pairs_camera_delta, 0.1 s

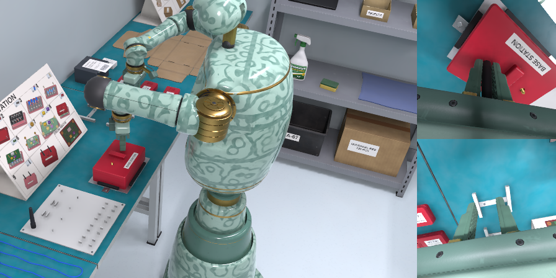R -287 -163 1959, -10 78 62, -30 57 -77, 30. L -308 23 1802, -9 79 61, 16 62 -77, 14. Base. Camera 1226, 10 -79 -61

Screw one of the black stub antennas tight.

R: position x=+0 y=+0 z=+0 | L: position x=+0 y=-1 z=+0 rotation rx=-2.6 ry=+21.2 rz=+16.5 grip=-7 | base forward=+0 left=+0 turn_left=+0.0
